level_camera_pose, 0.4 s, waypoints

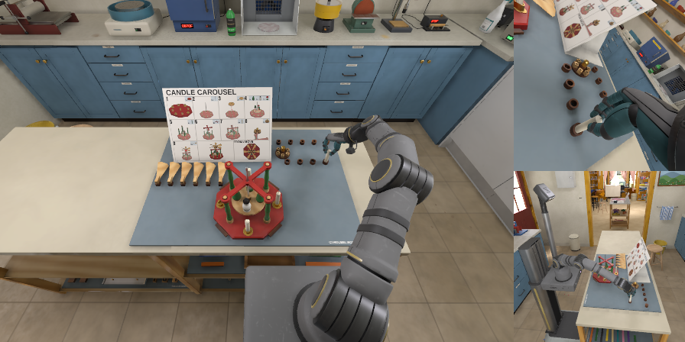R 296 643 609, -1 100 -1, -64 0 77, 8, tips 13 29 105, 20 49 105, 5 50 105. Base. Head 0 52. Camera 721, 0 78 62, 100 0 0
R574661402499600499436500577008t500500500i500500500m500500500 B500500500 E500500

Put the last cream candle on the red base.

R569646402500600498445502583000t501508498i500498499m500496498 B501500500 E496498
